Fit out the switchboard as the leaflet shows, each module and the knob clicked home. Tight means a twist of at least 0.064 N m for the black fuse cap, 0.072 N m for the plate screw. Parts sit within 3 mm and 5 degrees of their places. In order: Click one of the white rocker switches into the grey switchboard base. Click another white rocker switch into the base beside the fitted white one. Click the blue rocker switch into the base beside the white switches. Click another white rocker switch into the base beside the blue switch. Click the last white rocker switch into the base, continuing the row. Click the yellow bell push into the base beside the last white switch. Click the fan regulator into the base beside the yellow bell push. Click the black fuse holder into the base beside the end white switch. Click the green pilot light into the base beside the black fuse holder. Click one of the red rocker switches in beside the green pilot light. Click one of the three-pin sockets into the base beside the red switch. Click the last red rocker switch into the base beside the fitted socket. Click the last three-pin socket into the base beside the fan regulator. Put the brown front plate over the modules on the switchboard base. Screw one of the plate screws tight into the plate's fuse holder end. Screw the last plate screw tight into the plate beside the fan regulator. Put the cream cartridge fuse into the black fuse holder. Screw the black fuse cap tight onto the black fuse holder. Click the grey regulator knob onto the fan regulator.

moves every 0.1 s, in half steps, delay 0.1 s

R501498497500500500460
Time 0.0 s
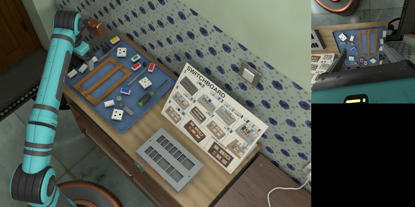C562 R423799455500600500419500558110

R506514495500494500460
R517542490503486501460
R534584482504470500478
R548622476509452500500
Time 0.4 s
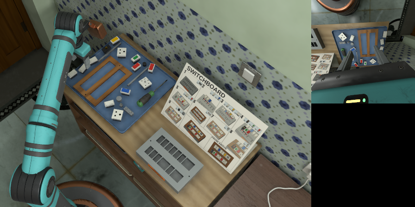C562 R424802455500600500417500555058

R559650470512434501500
R565666468513422500500
R568674466515416500500
R568676466514414498500
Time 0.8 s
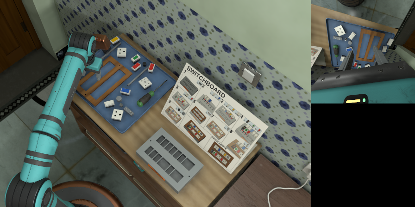C562 R431821452499600504405497531058

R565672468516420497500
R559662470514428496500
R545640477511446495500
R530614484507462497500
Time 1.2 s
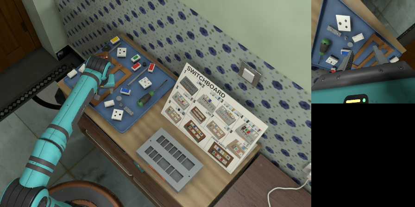C562 R442850447496599511401498485058

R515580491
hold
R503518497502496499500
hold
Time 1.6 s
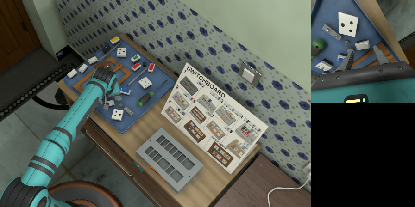C562 R445862445495599513404499472058

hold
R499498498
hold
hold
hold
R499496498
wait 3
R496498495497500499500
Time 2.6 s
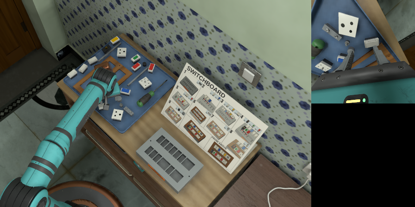C562 R445863445496599513404500472058

R483498488487502495500
R469500481477504493500
R459500479474504492500
R458500480480502494500
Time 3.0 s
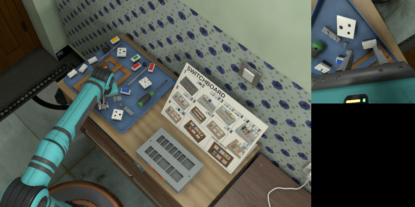C562 R444863444497600509404500473058

R469500486
R482498489495500498500
hold
hold
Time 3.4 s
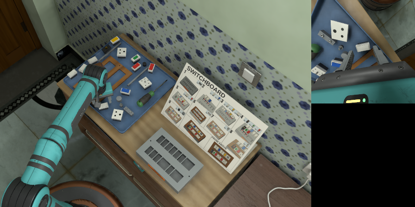C562 R438863442500600500404500473058

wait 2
R499514498
R501528497500502500500
R501536497
R502534499
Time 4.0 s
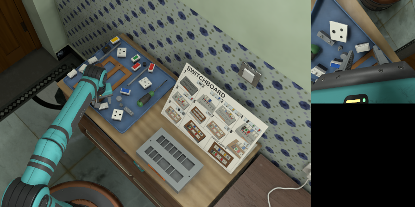C562 R438864442500600500404500474058

R500526500
R499518498
R499510498
R499504498500500500460
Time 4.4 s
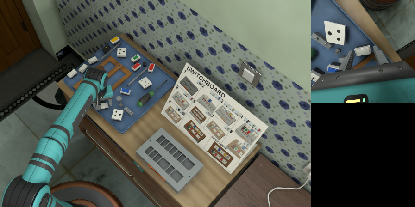C562 R438869442500600500403500474058

R499500498500500500460
R499498498500500500460
R499498498500500500490
R499494498502500499490
R499470498502500499490
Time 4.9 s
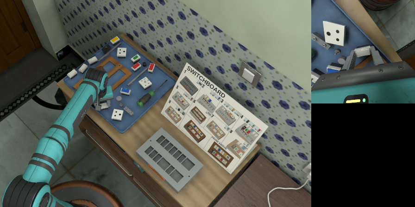C562 R438870442500600500403500474044

R505438496
R527408481500494500500
R557394461500486500500
R594410437500478500500
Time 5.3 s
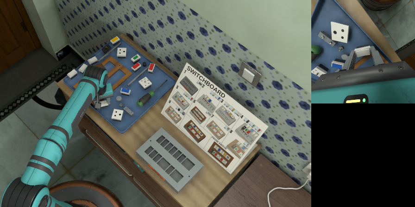C562 R440862441500600500404500473044

R624440416500472500500
R645468404499468498500
R655486397497464499500
R658496394497462499500
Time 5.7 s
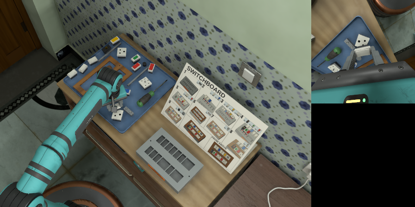C562 R457852429500600501408500460044

R660498393499462498500
R660500393499462498500
R658500394499464498500
R652504399499466498500
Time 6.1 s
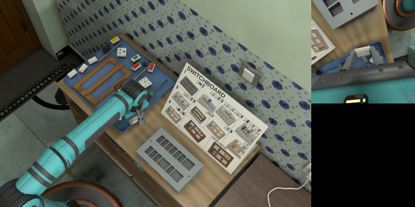C562 R480852414499600501418500443044

R638508408499472498500
R609516425498478496500
R578522444497486497500
R547520467
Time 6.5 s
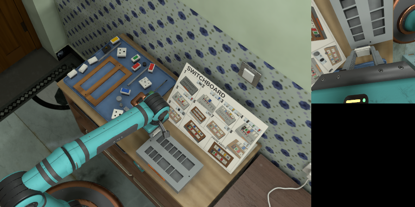C562 R500853400499600501427500432044

R523514483497496499500
hold
hold
hold
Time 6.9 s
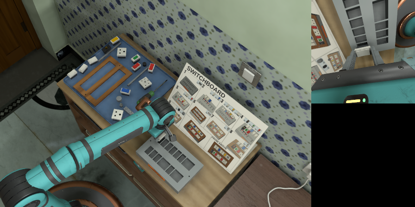C562 R504856397500600500429500430044

R499498498
R499500498
R500512500
R498526501503500501500
R499534503
R498534501
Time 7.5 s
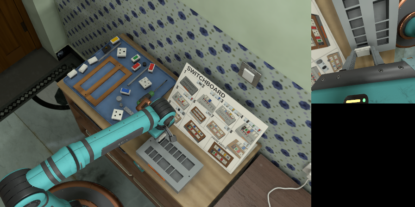C562 R505857397500600500429500430044

R498532501
R497536499
R497542499
R499546498
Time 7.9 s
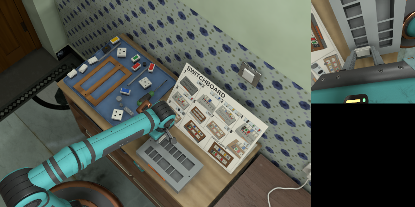C562 R505863398500600501429500430044

R499540498
R499532498
R499512498
R499498498
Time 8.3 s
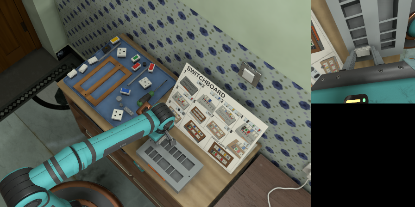C562 R505866398500600501429501430044

R499494498
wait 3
R498494496500498500512
hold
hold
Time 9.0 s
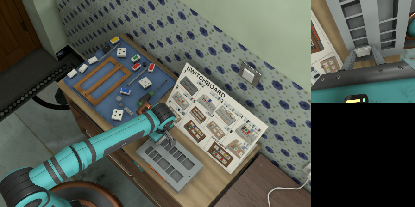C562 R505866398500600501429500430056

hold
R498494501
R495472504
R487450515
R460442547500502500500
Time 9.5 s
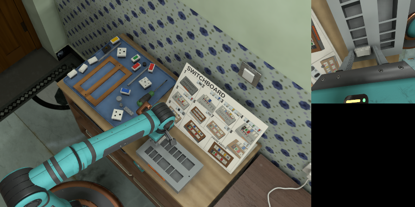C562 R505865398500600501429500429056

R429448586500504500500
R404468617
R390482634500506500500
R383492642500506500500
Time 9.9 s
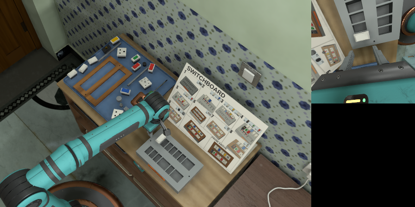C562 R497857407500600500429500430056

R382496645500506500500
R380498646501506502500
R380498646501506502500
R380498646503508501500
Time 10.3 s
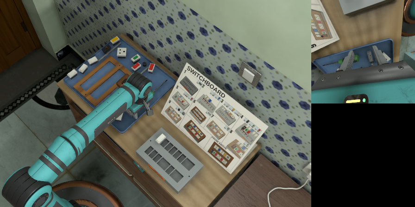C562 R481856429500600499426500432056

R380500646503508501500
R380498646503508501500
R380500646501508502500
R381498648
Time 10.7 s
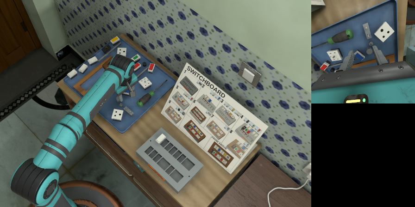C562 R464856451500600500424500435056

R381498648501506502500
R383498647503506501500
R382500645503506501500
R382500645503506501500
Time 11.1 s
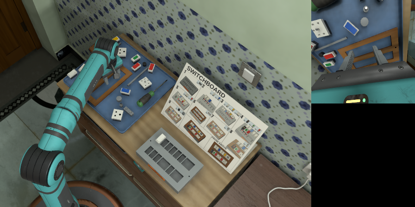C562 R449856470500600499422500438056

R383502642500506500500
R389508635500506500500
R401516620
R427530589
